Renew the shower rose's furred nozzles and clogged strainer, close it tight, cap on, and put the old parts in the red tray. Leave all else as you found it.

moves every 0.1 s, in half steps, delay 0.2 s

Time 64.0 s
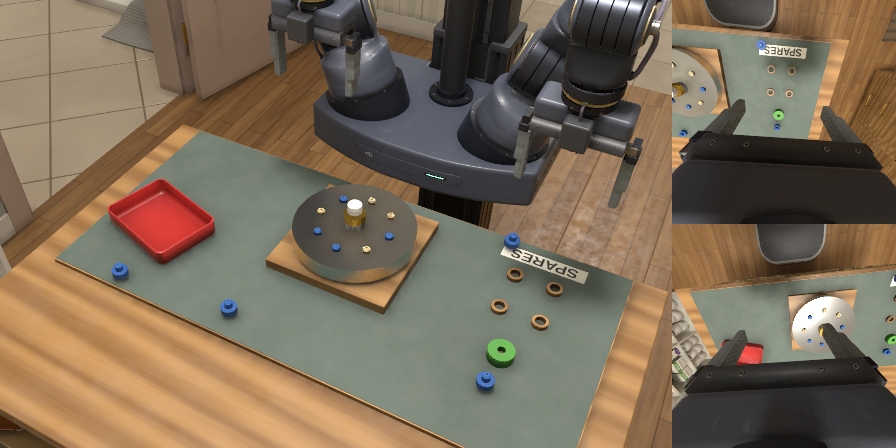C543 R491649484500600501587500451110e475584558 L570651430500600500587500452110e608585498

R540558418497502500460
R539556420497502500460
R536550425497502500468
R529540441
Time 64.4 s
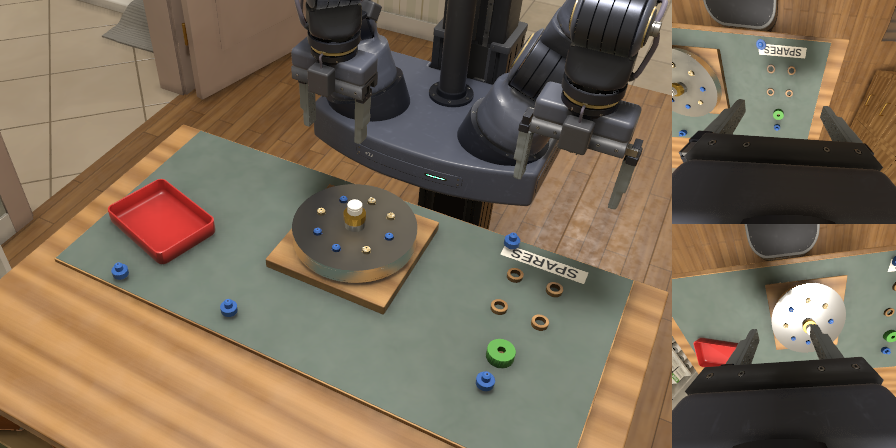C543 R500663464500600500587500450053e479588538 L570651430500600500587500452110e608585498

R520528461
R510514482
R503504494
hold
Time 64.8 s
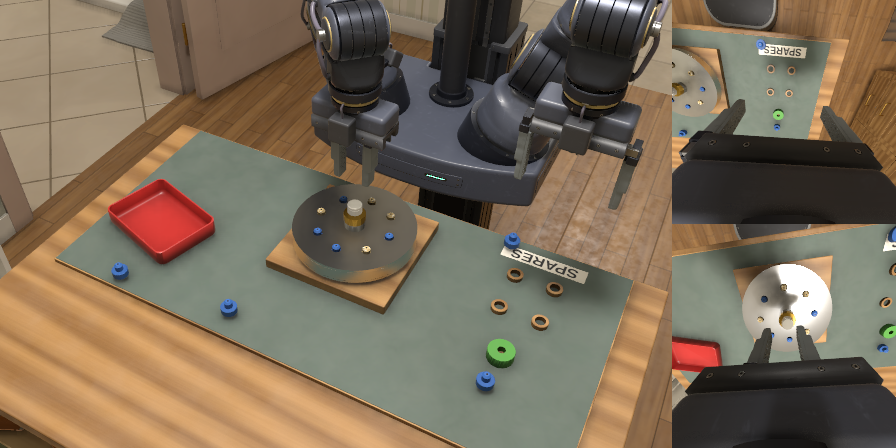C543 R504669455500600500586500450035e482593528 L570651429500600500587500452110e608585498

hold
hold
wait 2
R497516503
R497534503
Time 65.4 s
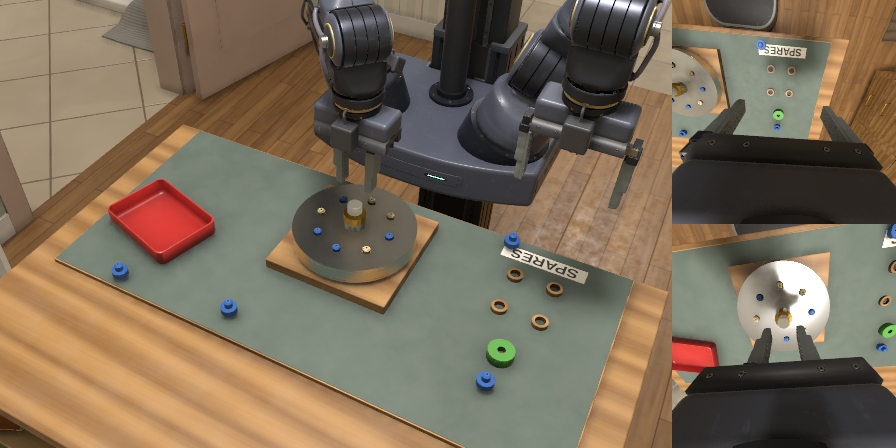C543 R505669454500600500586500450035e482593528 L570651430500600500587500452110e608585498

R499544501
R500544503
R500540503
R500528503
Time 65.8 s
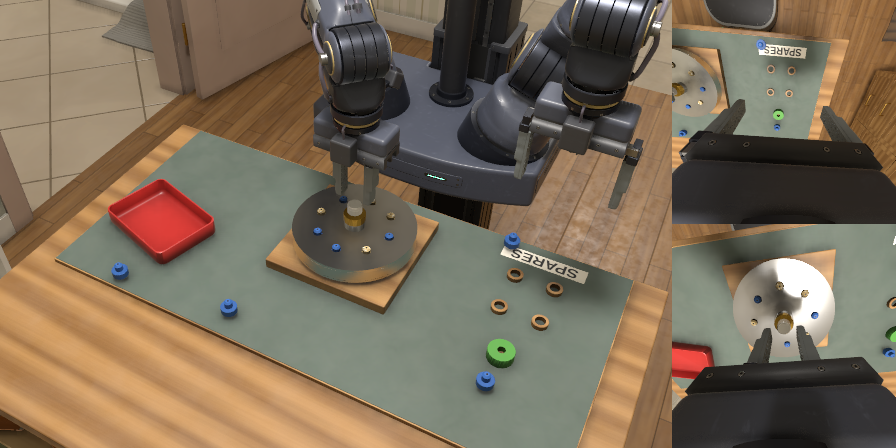C543 R504678454500600500586500450035e482594526 L570651430500600500587500452110e608585498

R500514503
R500504503
hold
R500498503501500499465
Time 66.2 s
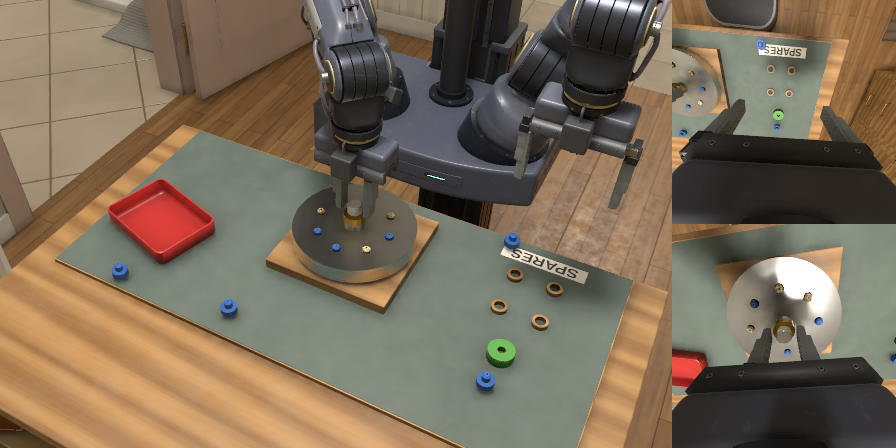C543 R504682454500600500586500449035e482595524 L570651430500600500587500452110e608585498

hold
hold
hold
hold
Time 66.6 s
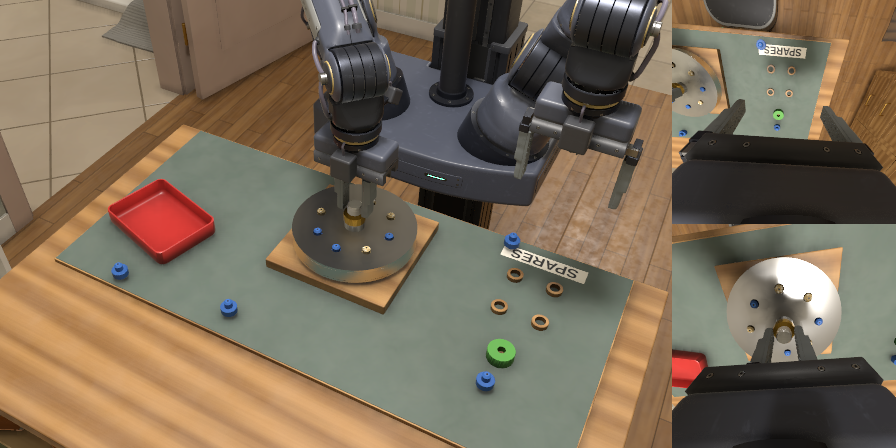C543 R504682454500600500586500450021e482595524 L570651430500600500587500452110e608585498

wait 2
R499496501
R499494501
R499490501
R499486501
R500488503
hold
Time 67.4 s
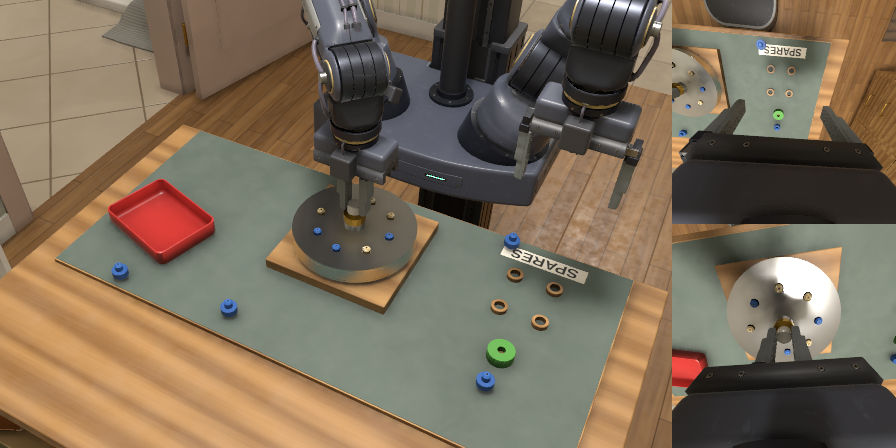C543 R504680454501600500586500449021e482595525 L570651430500600500587500452110e608585498

hold
R497480503 L484504507500522500460
R491464503 L469508514500548500460
R470468496 L449512522500574500460
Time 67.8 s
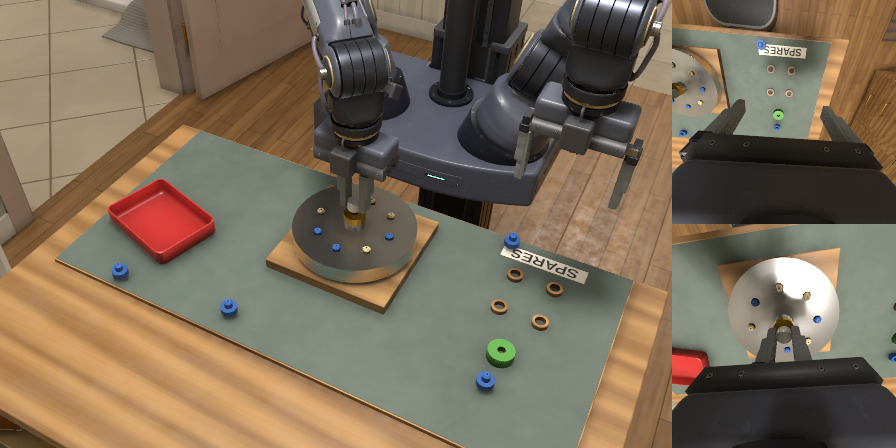C543 R504678454500600500586500449021e482594525 L568651430500600500582500443110e607585498

R443486491 L436516526500594500500
R418506485 L429520528500606500500
R404518482 L426520528499610501460
R401528482499498501500 L428520529499608501460
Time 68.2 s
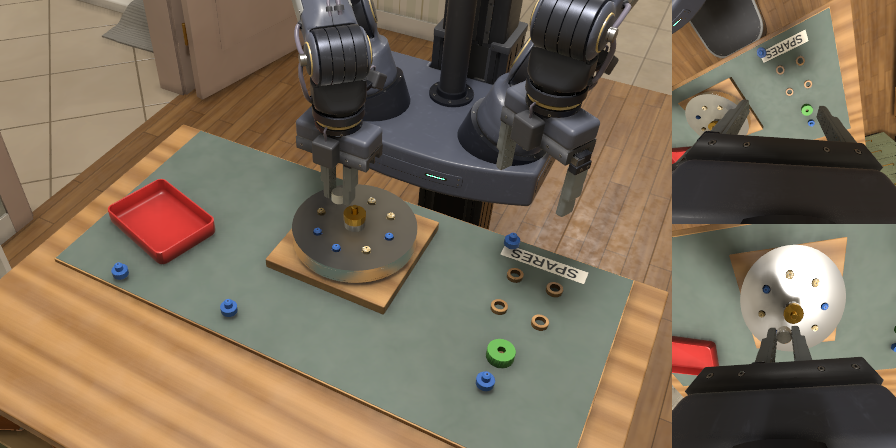C543 R491676452501600501586500450021e478595526 L555655435500600500527500404077e605585495

R401530482 L428520529500610500500
R400530481 L429520531500612500500
R400530481500498500500 L429520528500610500500
R400534481 L429520528500610500500
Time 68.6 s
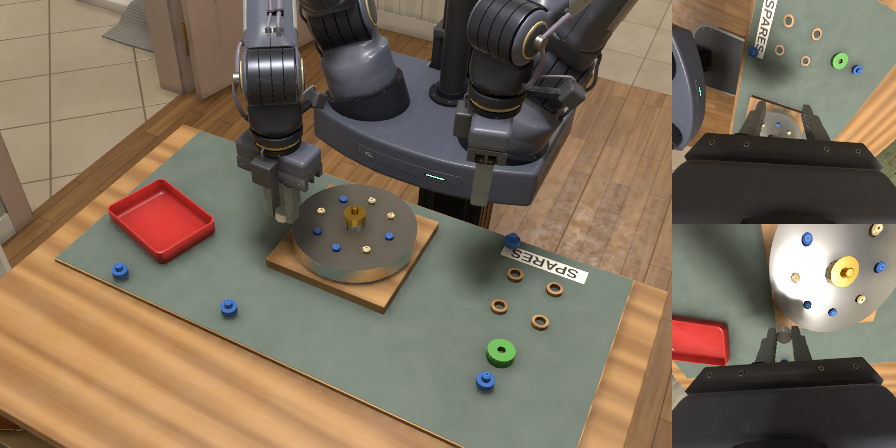C543 R473682448500600500587500450021e470600523 L542659440501600500458500409044e601586490

R403538481 L428520529500612500500
R418546485 L431520529500610503500
R435554488 L431520529500610503500
R463552494499498501500 L429520528500610500500
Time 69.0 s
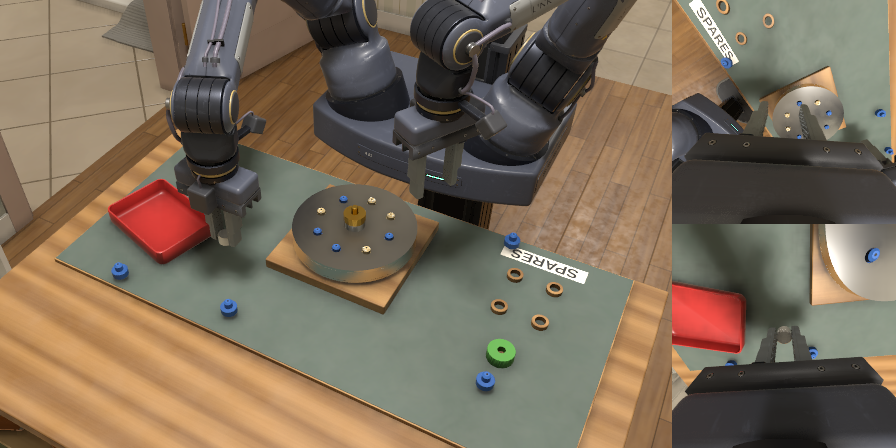C543 R453690444501600501587500451021e463608518 L527664446500600500405500467044e594589483

R487544499 L428520529500608500500
R500532503 L432520528501604501500
R503522503 L439518526500598503500
R501510501 L452514519499578501500
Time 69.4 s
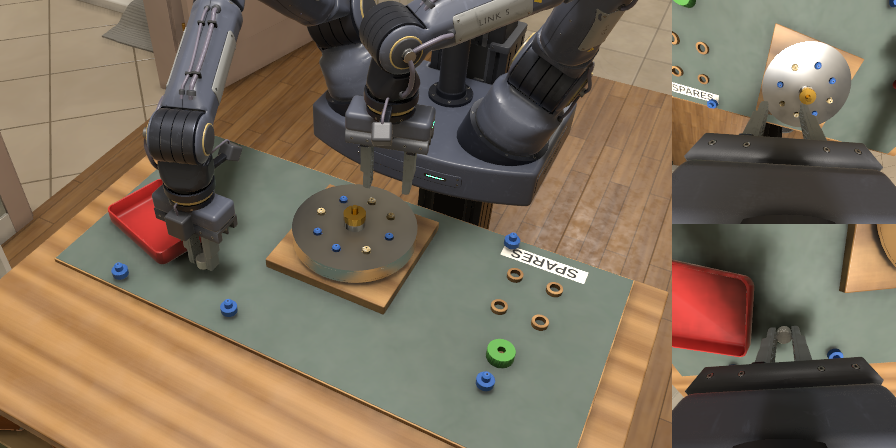C543 R448701443500600500588500452021e460613515 L510669452500600501415500552044e585594474

L466510514499554501500
L483504508500528500500
hold
hold
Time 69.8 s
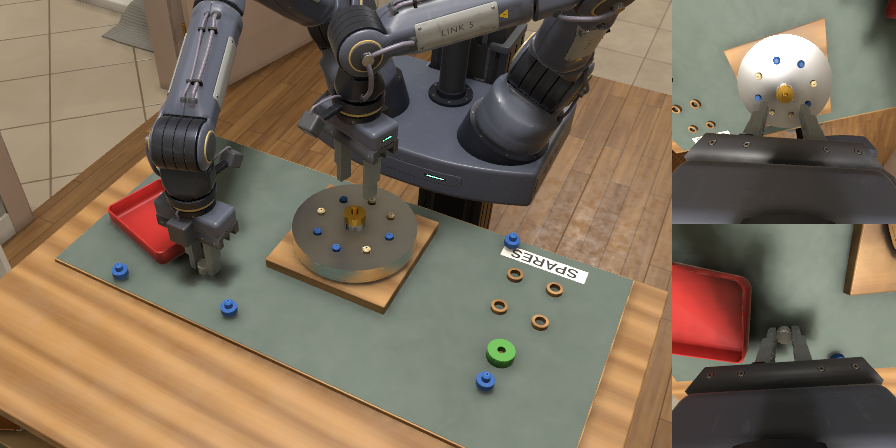C543 R448701443500600500588500452021e460613515 L504671454500600500437500577044e579597470

hold
hold
R501500501
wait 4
L503498503
hold
hold
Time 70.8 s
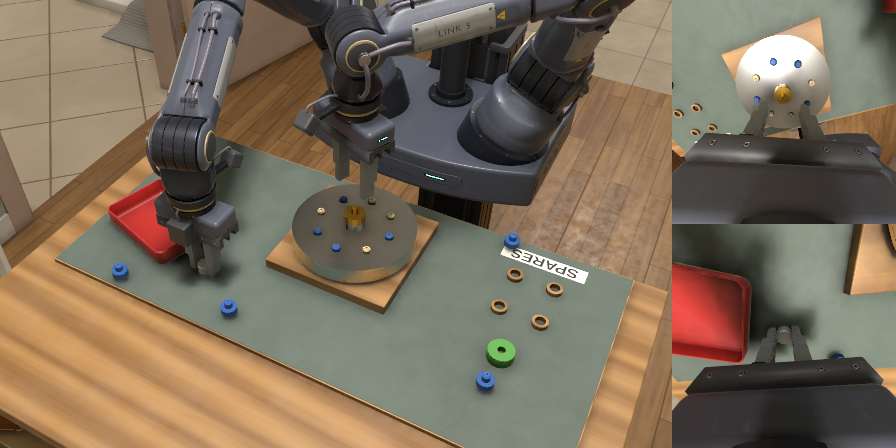C543 R448701443500600500588500452021e460613515 L504671454500600500437500578044e579597470

hold
R501500501500500500514
hold
hold
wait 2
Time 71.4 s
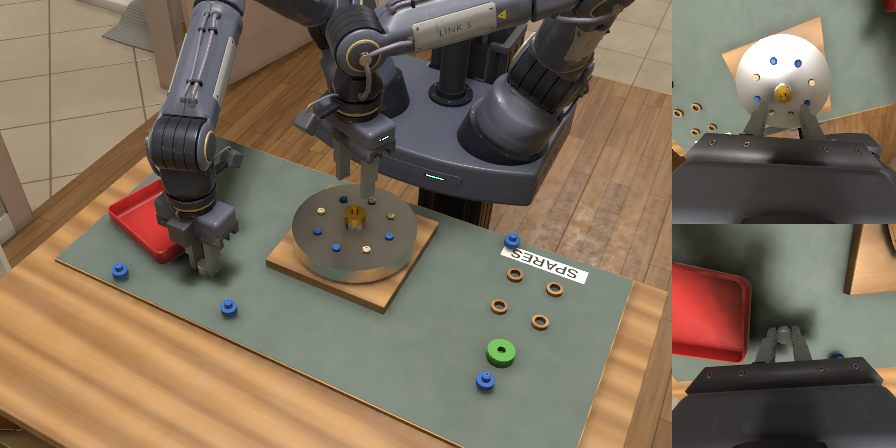C543 R448702443500600500588500452035e460614515 L504671454500600500437500578044e580597470

hold
R501488501
R501474501
R501456501
R501444501
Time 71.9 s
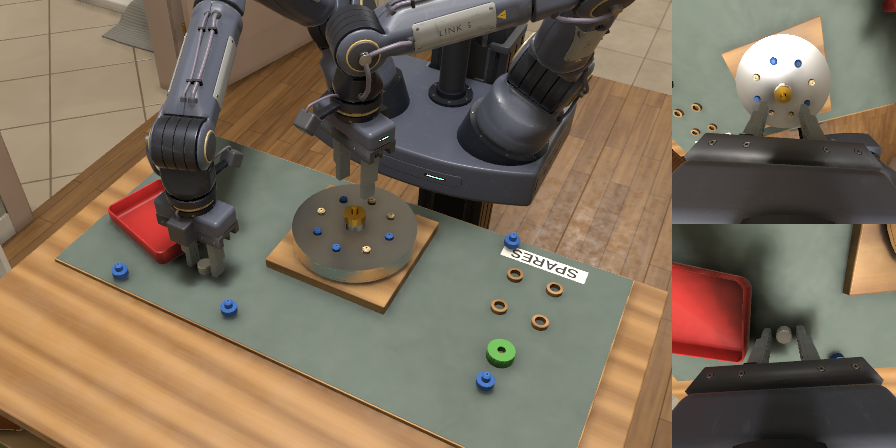C543 R448699443500600500588500452035e460613515 L504671454500600500437500578044e580597470

R501444501
R500454503
R500470503
hold
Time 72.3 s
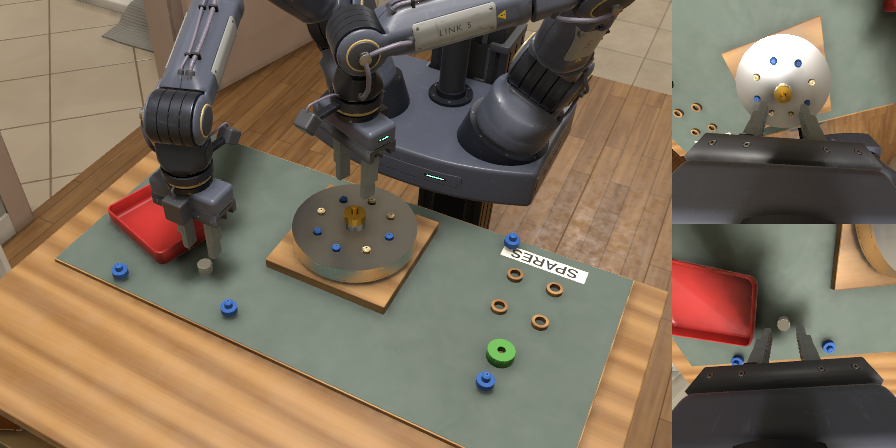C543 R448688443500600500588500452035e462609518 L504671455500600500437500578044e580597470

hold
hold
L501520501
L503540503
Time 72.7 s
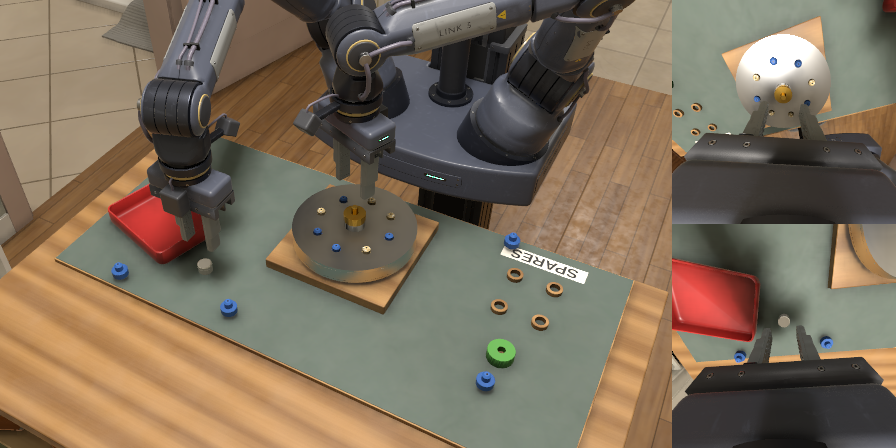C543 R448687443500600500588500452035e462609518 L504671454500600500437500578044e580597470

L503554503
R501498501 L501556501
L501550501
L501536501500500500460
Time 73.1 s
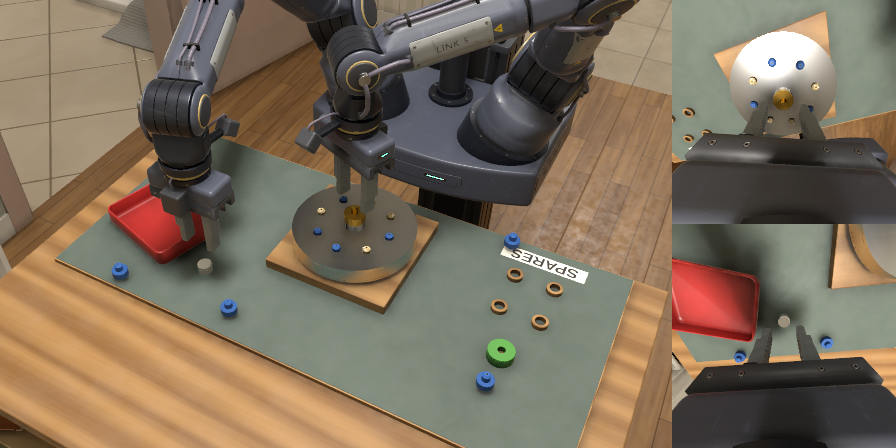C543 R448688443500600500588500452035e462609518 L504681455500600500437500578044e578599468

L501518501500500500460
L501504501499500501460
hold
L501498501500500500500
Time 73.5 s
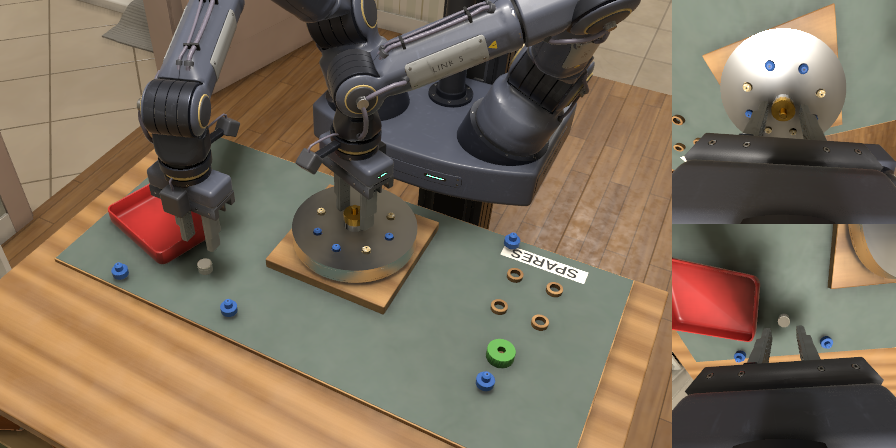C543 R448687443500600500588500452035e462609518 L504686454500600500437500578038e577600467

L500498503500500500469
L500498503500492500500
L500498503500450500500
L500498503500406500500
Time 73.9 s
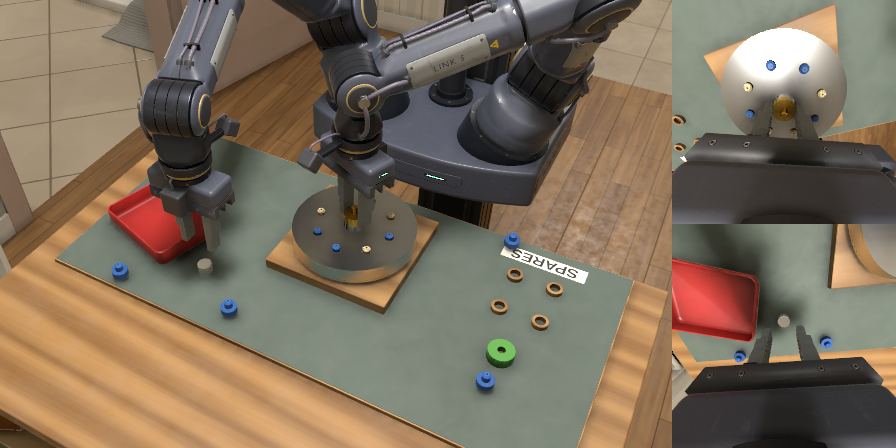C543 R448687443500600500588500452035e462609518 L505686454500600500432500574031e577600467

L500498503500384500500
L500498503501376501500
L501498501501374501500
L501498501501374501500
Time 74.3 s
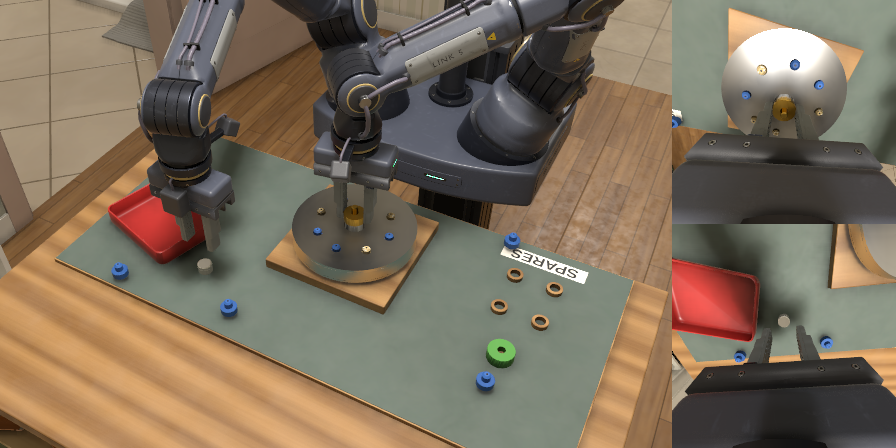C543 R448687443500600500588500452035e462609518 L504686455500600500401500511031e575597471

L503498503500378500500
L503498503500376500500
L503498503500374500500
L506498503500374500500
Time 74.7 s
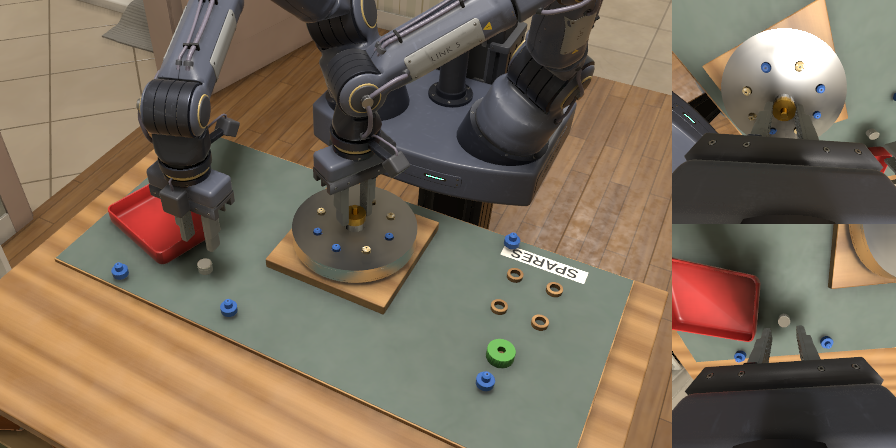C543 R448688443500600500588500452035e462609518 L504686454500600500438500421031e572594477

L506498503500376500500
L504498504500376500500
L504498504500374500500
L506498506500374500500
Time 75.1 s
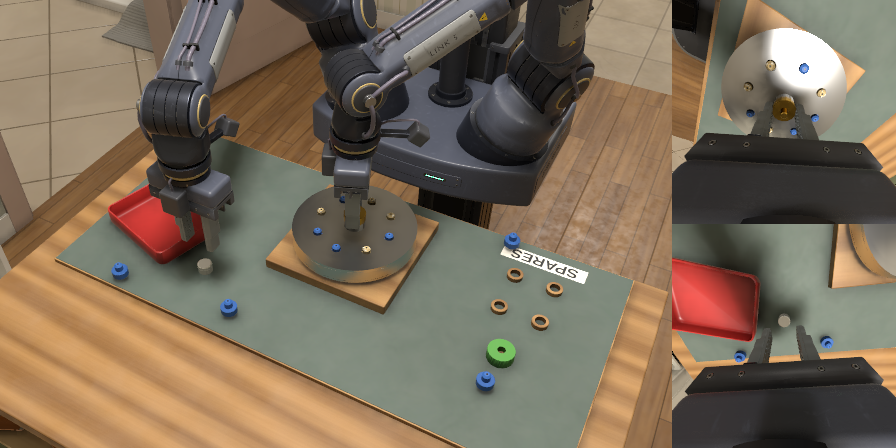C543 R448688443500600500588500452035e462609518 L504686454500600500523500403031e569591482

L506498506500376500500
L504498507503378500500
L504498507503374500500
L504498507503378500500
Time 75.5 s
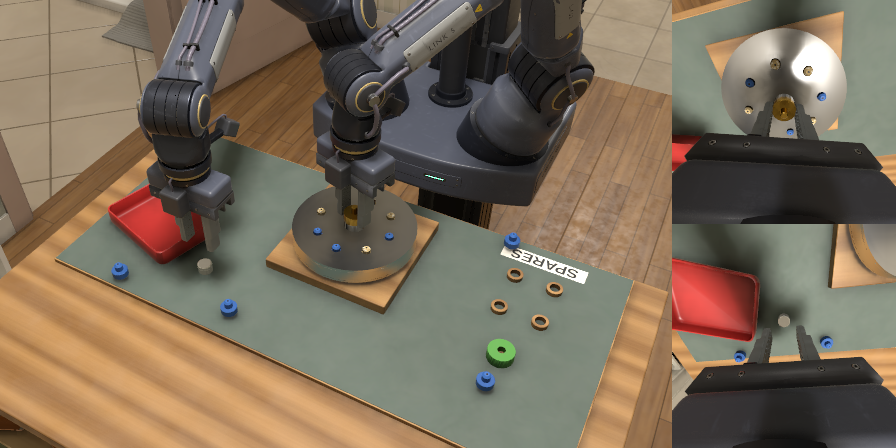C543 R448687443500600500588500452035e462609518 L504686454500600499591500458031e565589488

L504498507501376501500
L503498509501376501500
L501498507501378501500
L501498507501376501500
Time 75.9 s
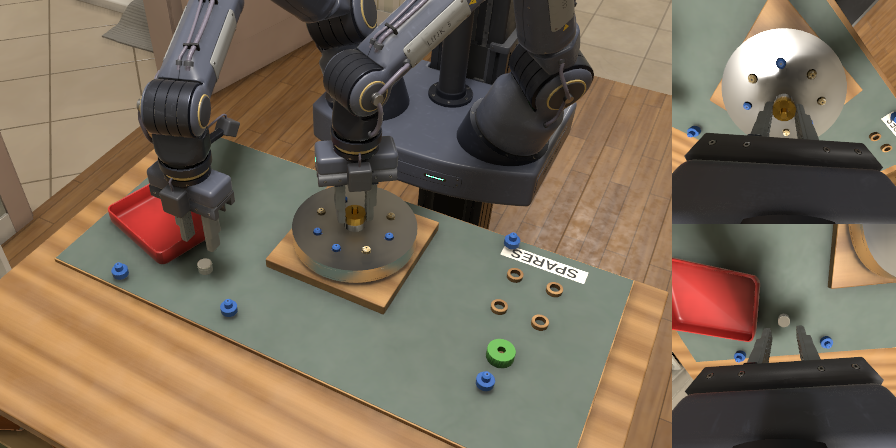C543 R448687443500600500588500452035e462609518 L504686454500600499594500534031e561588494

L501498507501376501500
L501498507501378501500
L500498506500374500500
L500498506500376500500
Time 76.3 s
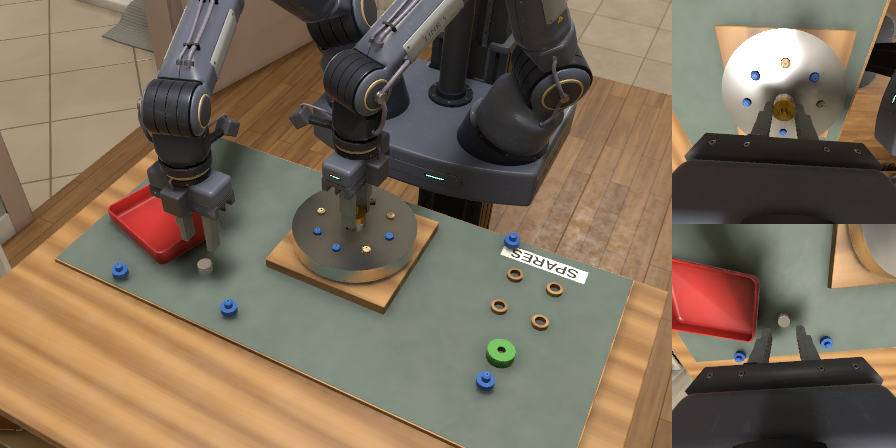C543 R448687443500600500588500452035e462609518 L505685454500600500532500595031e556588500

L500498506500376500500
L500500503500382500500e450516546
L500498503500426500500
hold
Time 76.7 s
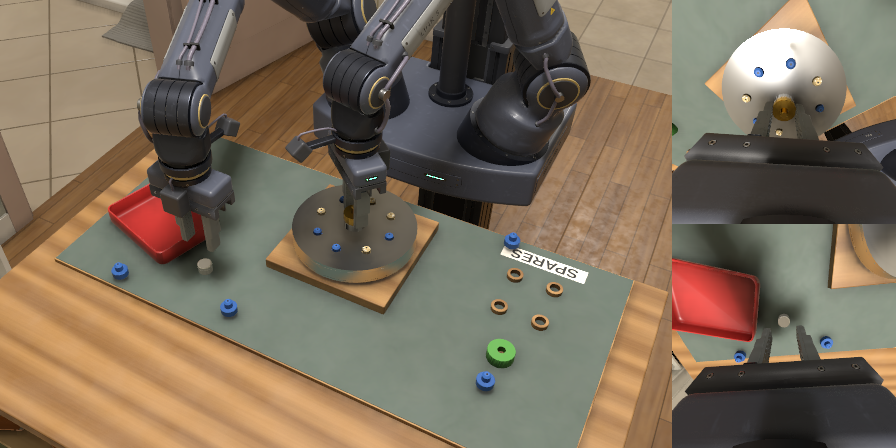C543 R448687443500600500588500452035e462609518 L505685454500600500447500585031e548590509

L500498503500496500500
hold
L500498503500500500510
L500498503500502500509
hold
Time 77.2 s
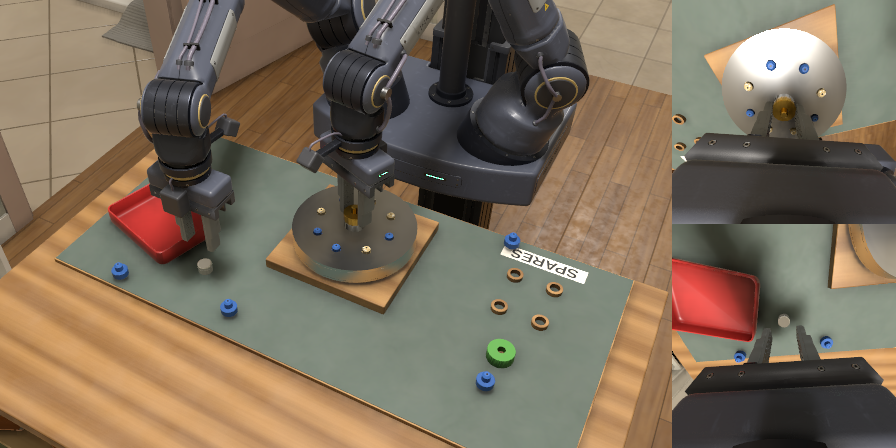C543 R448687443500600500588500452035e462609518 L505685454500600500437500577031e546591511

hold
L501500501500508500500
L503500500500550500500
L503500500500594500500
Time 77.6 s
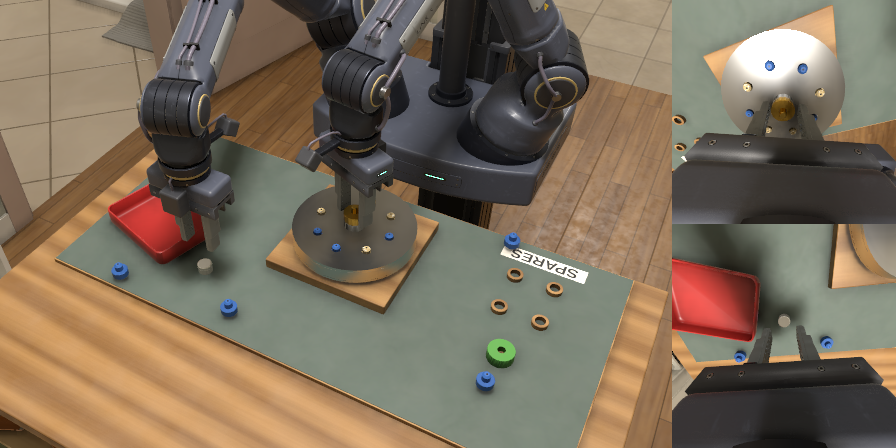C543 R448687443500600500588500452035e462609518 L504685455500600500439500579040e546591511

L503498500500620500500
L501498501500622500500
L503498503500622500500
L503498503500624500500
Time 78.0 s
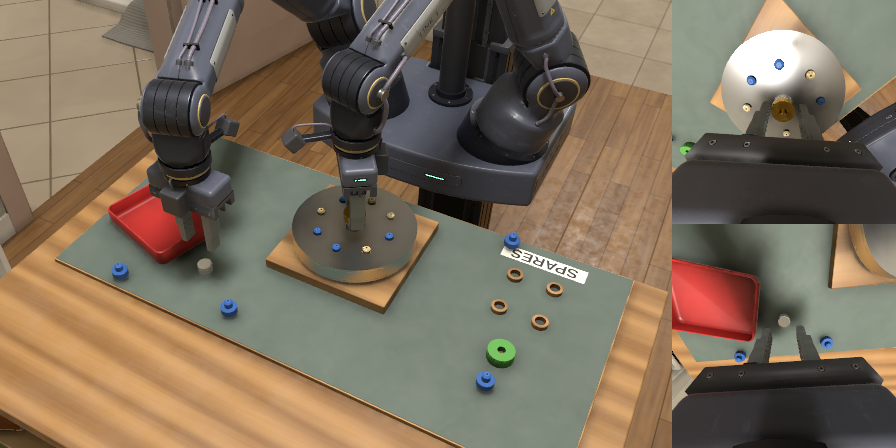C543 R448687443500600500588500452035e462609518 L504685455500600500523500597040e552589504

L501498501500622500500
L501500501500622500500
L501498501501624501500
L501498501501622501500
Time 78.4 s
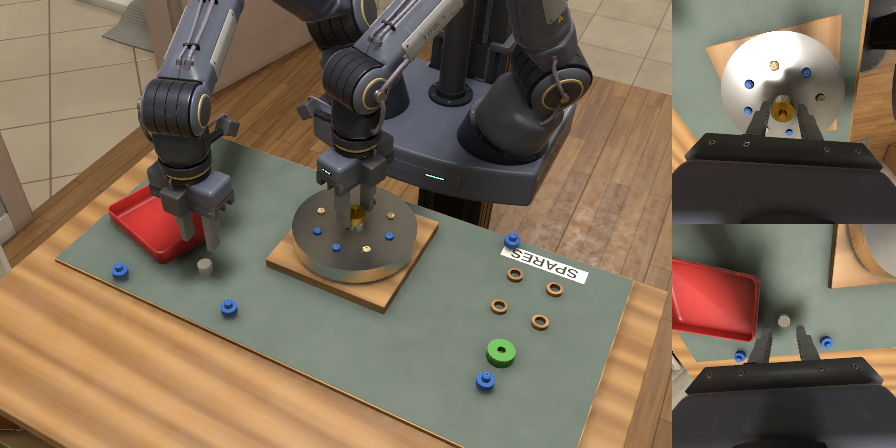C543 R448687443500600500588500452035e462609518 L504685455500600500585500553040e559588497

L501498501500624500500
L501500501500622500500
L501500501500622500500
L501498501500622500500
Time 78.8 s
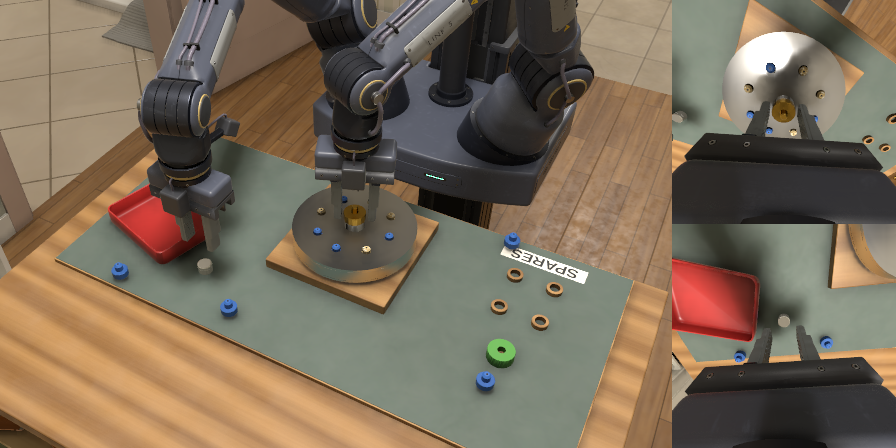C543 R448687443500600500588500452035e462609518 L504685455500600500595500468040e564589490

L503498503500622500500
L501498501500622500500e513508479
L501500501500626500500
L500500503500622500500
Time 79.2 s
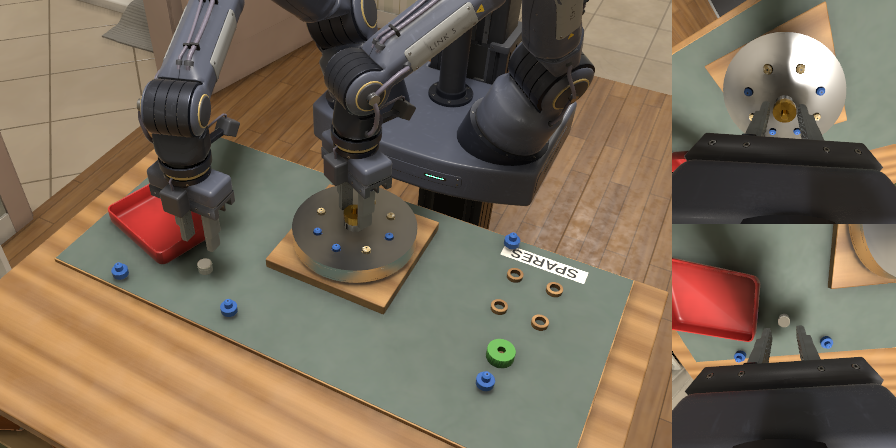C543 R448688443500600500588500452035e462609518 L505685454500600500534500406040e568590484

L501498501500624500500
L501498501499622501500
L501498501499624501500
L501500501500622500500
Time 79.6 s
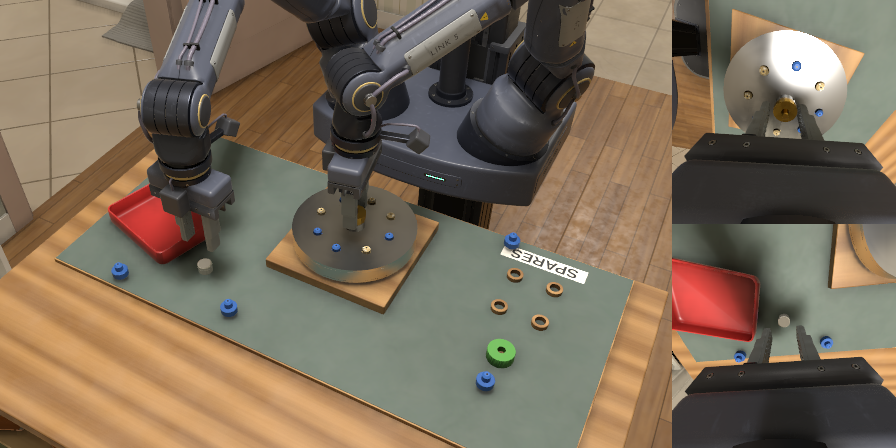C543 R448687443500600500588500452035e462609518 L504685455500600500439500421040e571593479

L501500501500622500500
L501500501500624500500
L503498503500626500500
L500498503500624500500
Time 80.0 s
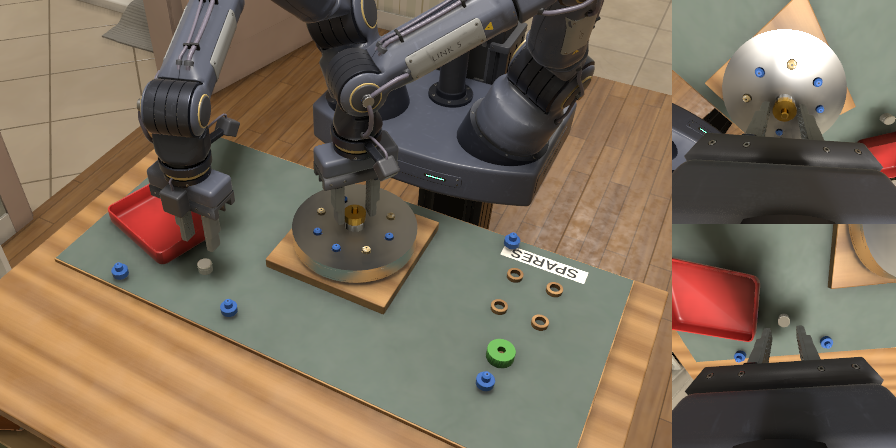C543 R448687443500600500588500452035e462609518 L505685454500600500400500498040e574595474

L500498503500622500500
L501500501500614500460
L501500501500576500500
L501498501500534500500
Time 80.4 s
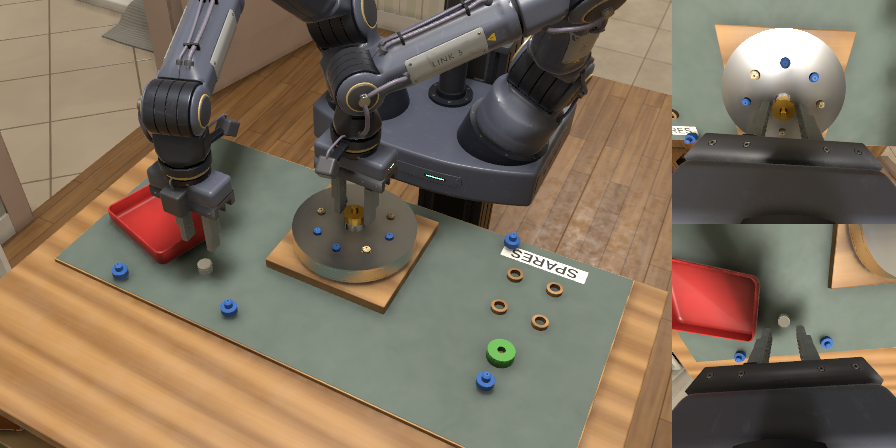C543 R448687443500600500588500452035e462609518 L504685455500600500426500567040e576599468

L500498503500508500500
hold
hold
hold
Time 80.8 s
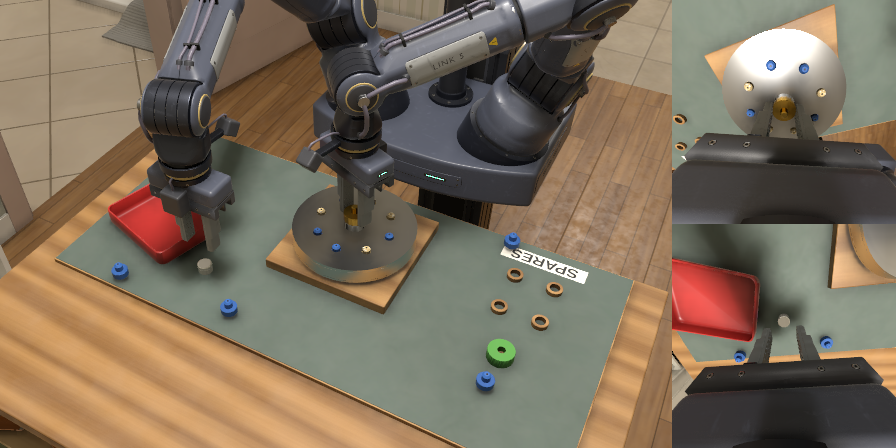C543 R448687443500600500588500452035e462609518 L505685454501600500437501578031e577600468

hold
L500500503501450501500
L500500503501400501500
L500500503500380500500
L500500503500378500500
L501500501500378500500
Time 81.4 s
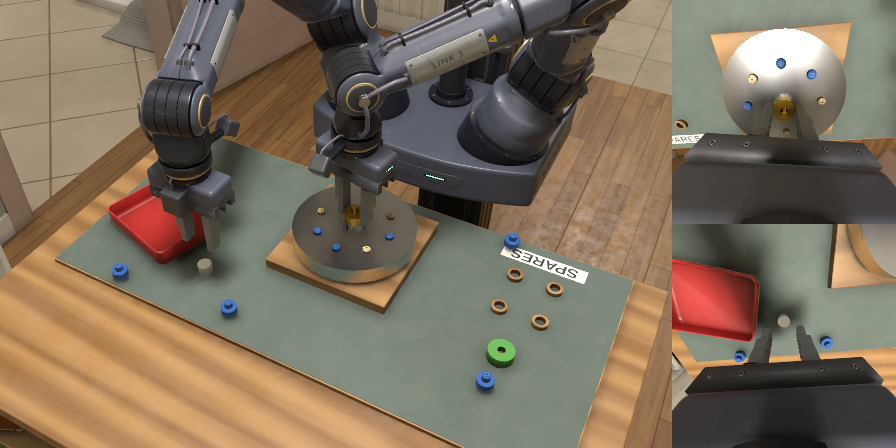C543 R448687443500600500588500452035e462609518 L504685454501600500409500542031e575597471

L501500501500376500500
L503500503500376500500
L503500503500376500500
L503500503500376500500
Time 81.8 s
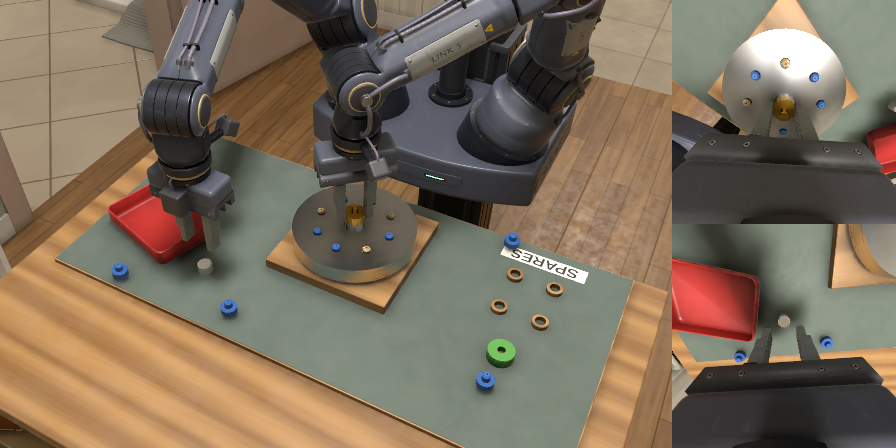C543 R448687443500600500588500452035e462609518 L504685454500600500410500456031e572594476

L503500503500376500500
L504500504500376500500
L504500504500376500500
L504500504500376500500
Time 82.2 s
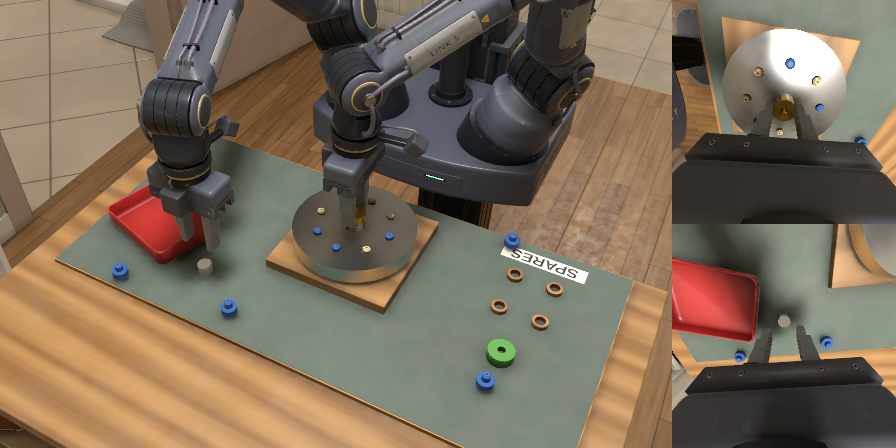C543 R448688443500600500588500452035e462609518 L504685454500600500489500401031e569592481

L504500504501376499500
L506500506501374499500
L504500507501376499500
L504500507501376499500
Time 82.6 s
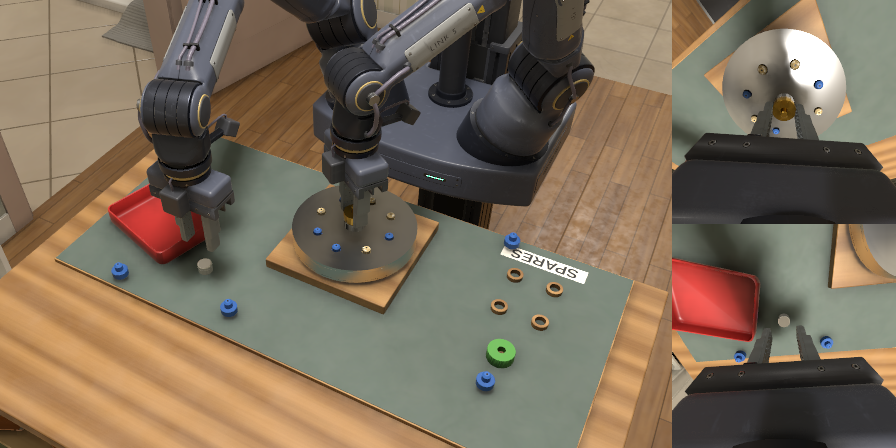C543 R448687443500600500588500452035e462609518 L504685454499600500563500422031e566590487

L504500507501376499500e471494534
L504500507503378500500
L501500507501376501500
L501500507501374501500
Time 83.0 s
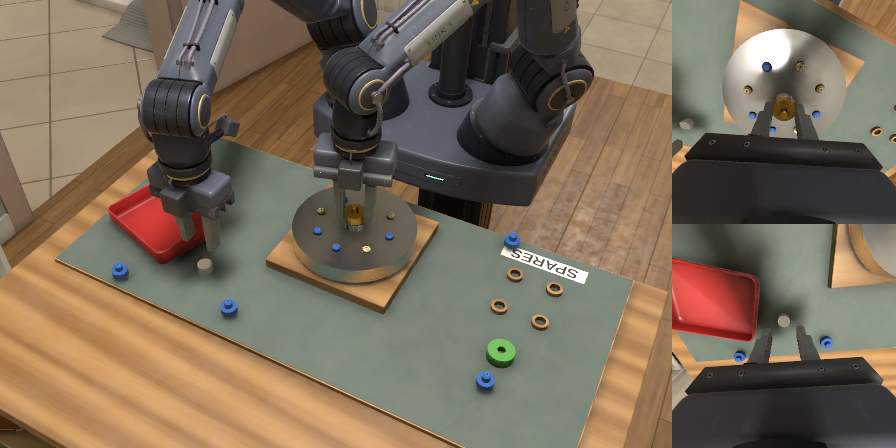C543 R448687443500600500588500452035e462609518 L504685454500600499599500511031e561588494

L501500507501376501500
L501500507501376501500
L500500506501378501500
L500500506500376500500
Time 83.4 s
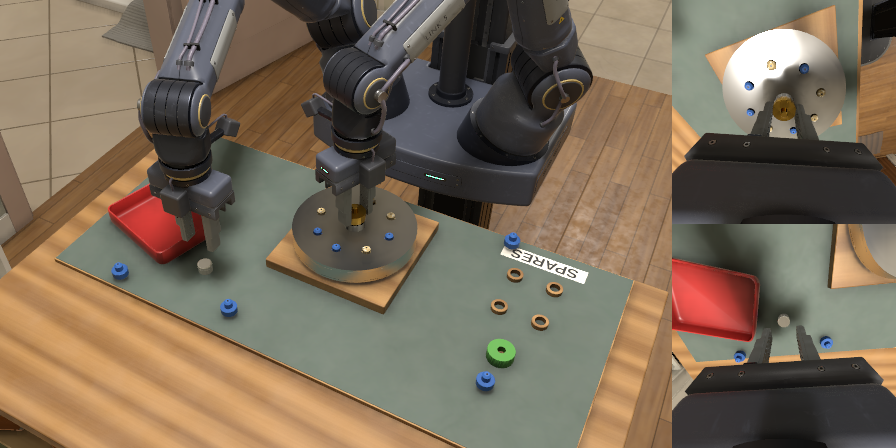C543 R448687443500600500588500452035e462609518 L505685454500600500562500579031e556588501

L500500506500376500500
L500500506500376500500
L500500503500384500500e457516539
L500500503500424500500
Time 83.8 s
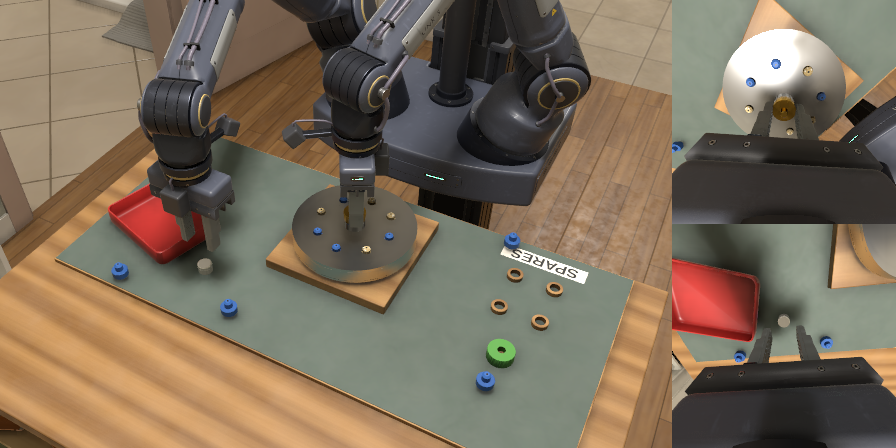C543 R448687443500600500588500452035e462609518 L505685454500600500467500594031e549590508

hold
L500500503500496500500
hold
hold
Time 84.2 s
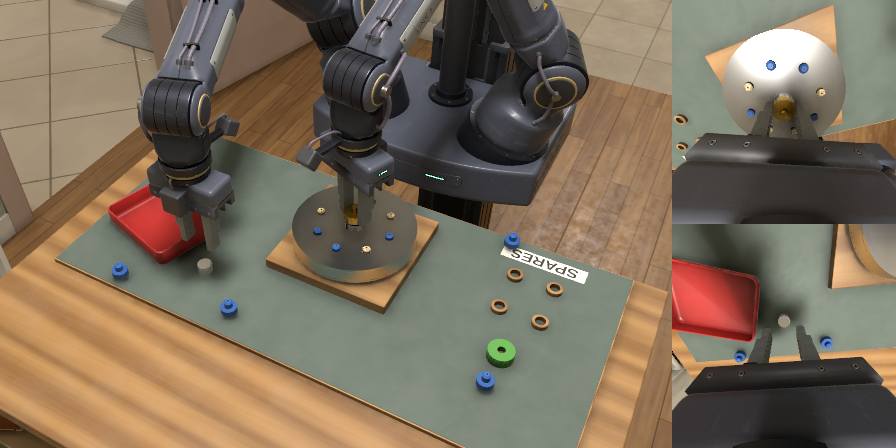C543 R448687443500600500588500452035e462609518 L505685454500600500437500578031e545591512

L500500503500500500510
L500500503500500500509
hold
hold
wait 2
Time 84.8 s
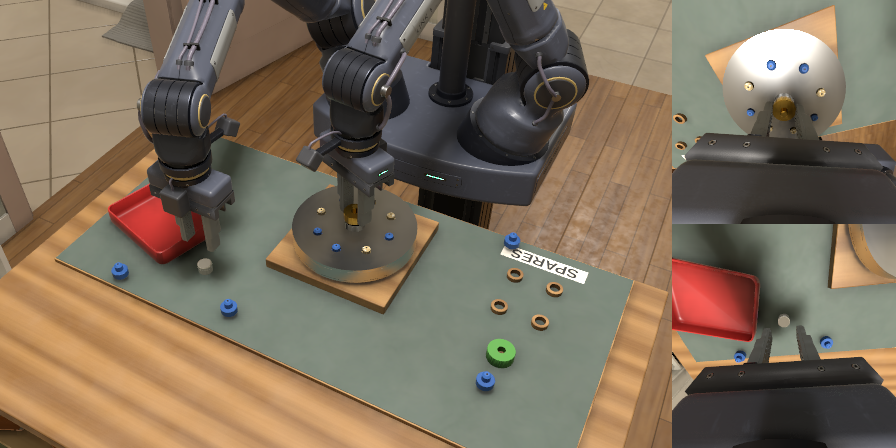C543 R448687443500600500588500452035e462609518 L504685455500600500437500577041e545591512

L503498500500510500500
L503498500500550500500
L503498500500594500500
L501498501501620501500
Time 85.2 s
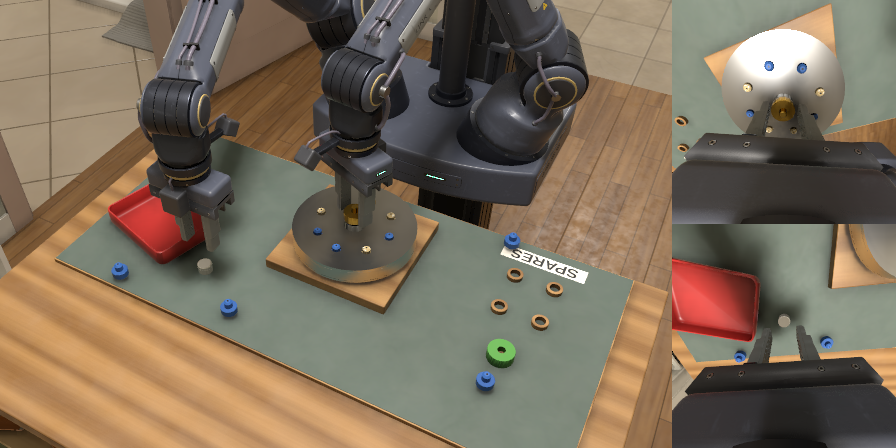C543 R448687443500600500588500452035e462609518 L504685455501600500448500586040e546591511

L503498503501624501500
L501498501499622501500
L501498501499624501500
L501498501500622500500
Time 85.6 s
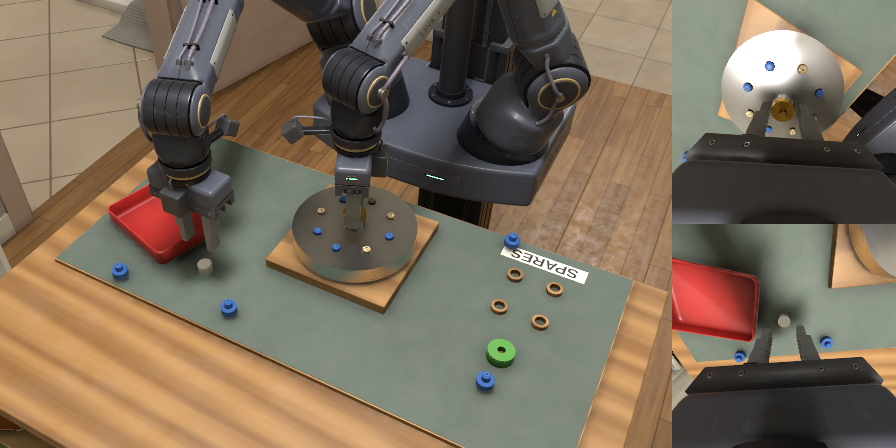C543 R448687443500600500588500452035e462609518 L504685455500600500543500590040e554588503

L501498501500622500500
L501498501500624500500
L503500503500622500500
L501500501500626500500
